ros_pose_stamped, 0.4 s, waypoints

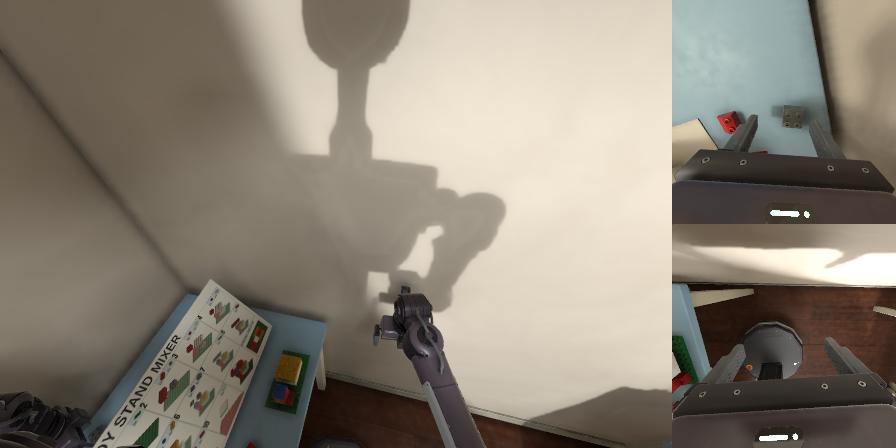R 421 -138 147, 0 0 -100, 0 -100 0, 110. L 139 656 51, 0 0 -100, 48 88 0, 71. Base. Camera 136 13 872, 73 7 -68, 10 -99 0
right_pose: {position: {x: 0.4211, y: -0.1383, z: 0.1475}, orientation: {x: 1.000, y: 0.000, z: -0.001, w: 0.001}}
right_gripper: {position: 0.1100}
left_pose: {position: {x: 0.1393, y: 0.6555, z: 0.0507}, orientation: {x: -0.246, y: -0.969, z: 0.002, w: 0.000}}
left_gripper: {position: 0.0712}
base: {forward: 0.0000, left: 0.0000, turn_left: 0.000}

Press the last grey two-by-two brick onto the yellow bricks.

right_pose: {position: {x: 0.4207, y: -0.1387, z: 0.1475}, orientation: {x: 1.000, y: 0.000, z: -0.001, w: 0.000}}
left_pose: {position: {x: 0.1436, y: 0.6574, z: 0.0472}, orientation: {x: -0.247, y: -0.969, z: -0.001, w: 0.001}}
